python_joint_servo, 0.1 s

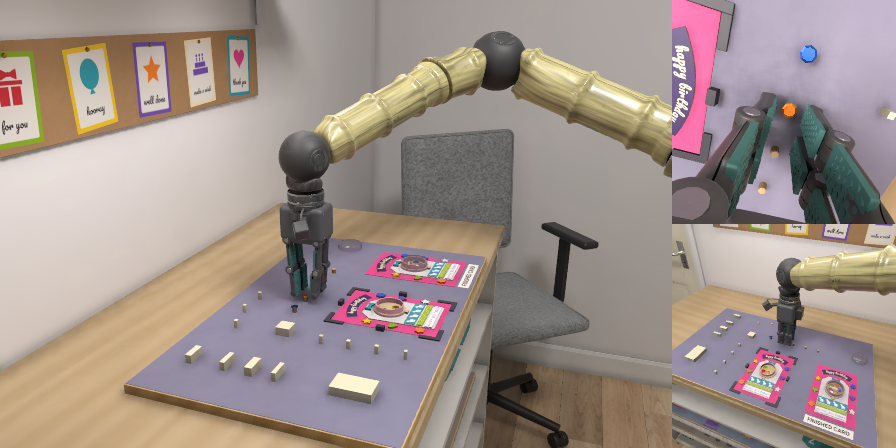R joints 113 18 62 87 114 72 -30, 803 28 44, -1 0 -100, 100 -2 -1, 24. Torso joints 540. Camera 395 978 498, 33 -89 -31, -94 -35 -1
arm.servo_j([1.973, 0.316, 1.078, 1.518, 1.998, 1.261, -0.519])
arm.gripper.move(0.024)
torso.move(0.540)

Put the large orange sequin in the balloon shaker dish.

arm.servo_j([1.970, 0.315, 1.076, 1.518, 1.994, 1.256, -0.518])
